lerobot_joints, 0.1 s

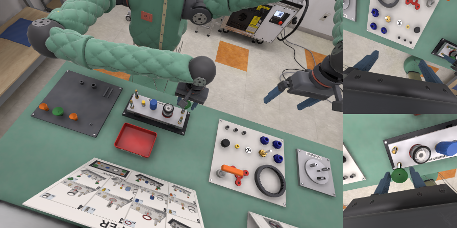R joints 100 7 -85 93 -80 96 -83, 669 231 111, -1 -1 -100, -16 -99 1, 51. L joints -17 126 25 98 124 -89 20, 688 532 273, 0 0 -100, 0 -100 0, 110. Torso joints 479. Base. Camera 1011 140 678, -45 6 -89, -14 98 13
{"right_j1.pos": 100.0, "right_j2.pos": 6.6, "right_j3.pos": -84.7, "right_j4.pos": 93.2, "right_j5.pos": -79.8, "right_j6.pos": 95.9, "right_j7.pos": -83.0, "right_grip.pos": 47, "left_j1.pos": -16.8, "left_j2.pos": 125.9, "left_j3.pos": 24.5, "left_j4.pos": 97.6, "left_j5.pos": 124.0, "left_j6.pos": -88.7, "left_j7.pos": 20.4, "left_grip.pos": 100, "t1.pos": 479.4, "forward.pos": 0.0, "left.pos": 0.0, "turn_left.pos": 0.0}

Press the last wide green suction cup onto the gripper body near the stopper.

{"right_j1.pos": 100.6, "right_j2.pos": 6.7, "right_j3.pos": -84.2, "right_j4.pos": 93.0, "right_j5.pos": -79.2, "right_j6.pos": 96.4, "right_j7.pos": -83.2, "right_grip.pos": 47, "left_j1.pos": -16.8, "left_j2.pos": 125.9, "left_j3.pos": 24.5, "left_j4.pos": 97.7, "left_j5.pos": 124.0, "left_j6.pos": -88.7, "left_j7.pos": 20.4, "left_grip.pos": 100, "t1.pos": 479.6, "forward.pos": 0.0, "left.pos": 0.0, "turn_left.pos": 0.0}
